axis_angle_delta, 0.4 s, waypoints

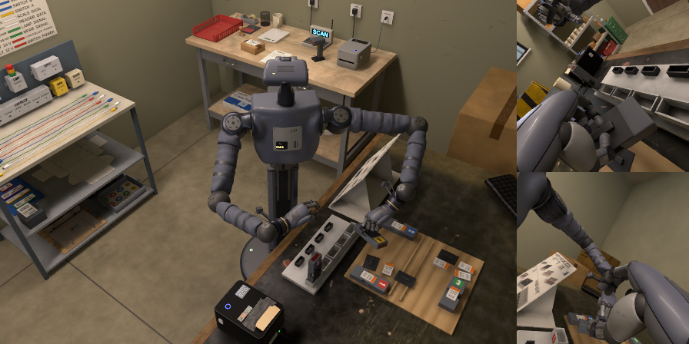R 444 56 1122, -46 61 -64, -21 62 75, 46, tips 15 16 124, 23 77 125, 6 77 125, -10 40 66, -22 39 59. L 440 308 977, 19 -18 -96, -31 92 -23, 3, tips 19 -33 107, 18 -57 109, 6 -45 63, -10 -43 56, -22 -42 51. Base. Camera 1597 -162 2362, -75 2 -66, 5 100 -4

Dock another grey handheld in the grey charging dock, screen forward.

right position: 0.0 -0.1 0.0; rotation: -0.02 -0.93 -0.38 0.1; gripper: 4.6; thumb: 0.0 0.1 0.0; middle: 0.0 0.0 0.0; ring: 0.0 0.0 0.0; little: 0.0 0.0 0.0
left position: -1.7 -6.4 3.3; rotation: -0.14 -0.52 -0.84 28.9; gripper: 0.0; thumb: 0.1 -1.6 -0.9; index: 0.4 1.6 -1.0; middle: 0.0 0.0 0.1; ring: 0.0 0.0 0.0; little: 0.0 0.0 0.0
